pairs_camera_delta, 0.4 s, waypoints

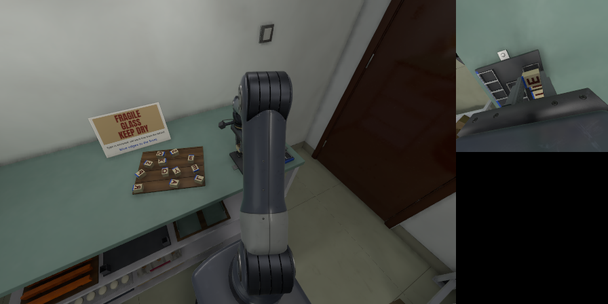R 57 -29 851, 0 68 73, -44 -66 62, 34. Base. Head -26 47. Camera 1522, 0 -68 -73

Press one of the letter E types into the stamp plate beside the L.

position x=-1 y=+1 z=-1 rotation rx=-0.1 ry=+0.1 rz=+0.1 grip=-10 | base forward=+0 left=+0 turn_left=+0.0 | head pan=+0.2 tilt=+0.0
